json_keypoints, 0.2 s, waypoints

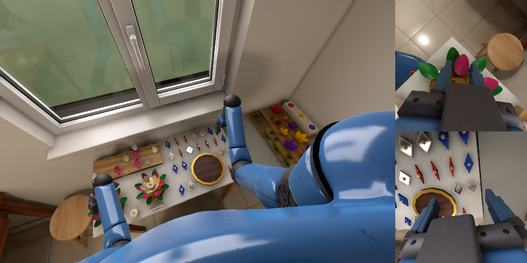R 523 -341 964, 0 0 -100, 0 -100 0, 94. L 335 414 841, -35 48 -80, 81 58 -1, 37. Base. Camera 97 -23 1705, 52 -18 -83, -33 -94 0
{"right": {"points": [523.5, -340.8, 1083.8, 523.4, -283.8, 963.8, 523.4, -397.8, 963.8]}, "left": {"points": [377.1, 355.9, 937.3, 357.8, 430.5, 841.0, 311.4, 397.1, 841.3]}, "base": [0.0, 0.0, 0.000]}

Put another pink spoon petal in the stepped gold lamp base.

{"right": {"points": [523.5, -340.9, 1083.7, 523.5, -283.9, 963.7, 523.5, -397.9, 963.7]}, "left": {"points": [377.3, 354.3, 952.0, 358.7, 429.0, 855.7, 312.0, 396.0, 856.1]}}
